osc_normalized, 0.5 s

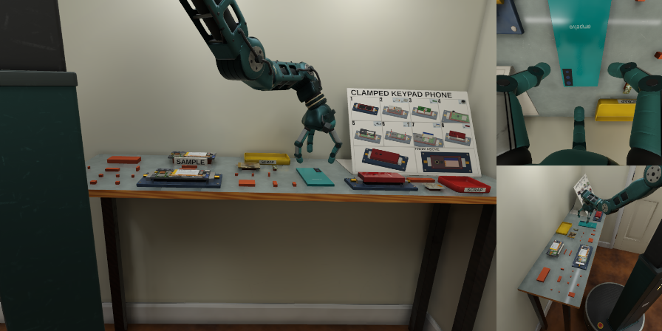R 616 45 64, 10 13 -99, -37 93 8, 91, tips 0 -54 152, 47 27 152, -47 27 152. Base. Camera -163 -530 296, 64 72 -28, 75 -66 3

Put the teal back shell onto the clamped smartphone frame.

[-0.023, -0.008, -0.133, 0.008, -0.011, 0.020, -0.24, 0.000, 0.000, 0.000, 0.000, 0.000, 0.000, 0.000, 0.000, 0.000, 0.000, 0.000, 0.000]
